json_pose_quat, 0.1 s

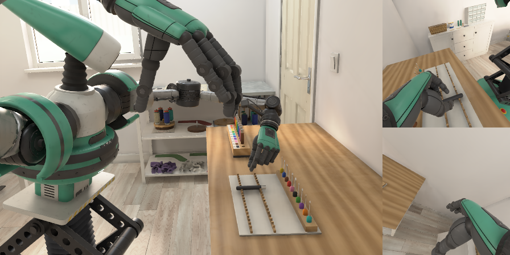R 482 -387 435, 0 0 -100, 100 0 0, 96, tips 15 -12 123, 21 106 124, 4 106 125, -13 107 122, -28 104 102. L 505 249 88, -40 -16 -90, -27 96 -5, 8, tips 15 -30 125, 16 -64 126, 6 -44 74, -10 -40 66, -22 -39 60. Base. Camera 600 -780 522, -26 92 -28, 97 26 -5
{"right": {"position": [0.482, -0.387, 0.435], "rotation": [0.001, 0.707, 0.708, 0.000], "gripper": 0.096, "thumb": [0.015, -0.012, 0.123], "index": [0.021, 0.106, 0.124], "middle": [0.004, 0.106, 0.125], "ring": [-0.013, 0.107, 0.122], "little": [-0.028, 0.104, 0.102]}, "left": {"position": [0.505, 0.249, 0.088], "rotation": [0.216, 0.126, -0.967, 0.056], "gripper": 0.008, "thumb": [0.015, -0.030, 0.125], "index": [0.016, -0.064, 0.126], "middle": [0.006, -0.044, 0.074], "ring": [-0.010, -0.040, 0.066], "little": [-0.022, -0.039, 0.060]}, "base": [0.000, 0.000, 0.000]}

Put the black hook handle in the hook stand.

{"right": {"position": [0.482, -0.387, 0.434], "rotation": [0.000, 0.707, 0.708, 0.000]}, "left": {"position": [0.510, 0.231, 0.066], "rotation": [0.242, 0.103, -0.962, 0.075], "thumb": [0.015, -0.031, 0.125], "index": [0.016, -0.063, 0.126], "ring": [-0.010, -0.040, 0.065], "little": [-0.021, -0.039, 0.059]}}
